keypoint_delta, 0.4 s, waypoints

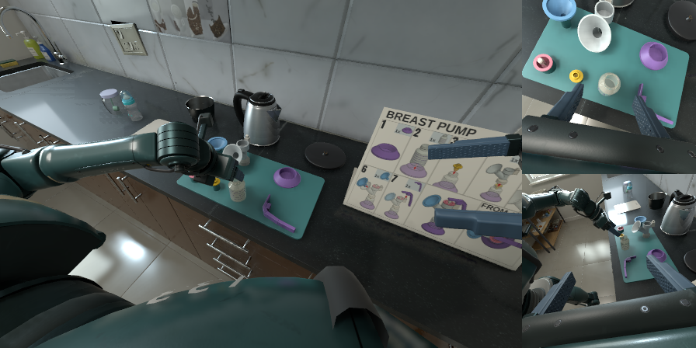R 225 182 166, -79 45 41, 45 -1 89, 110. L -93 374 367, 19 83 52, 94 -1 -34, 76. Base. Head 19 46. Camera 528, 0 72 70, 100 0 0

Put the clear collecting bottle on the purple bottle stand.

L503521493498502499498502497 B500500500
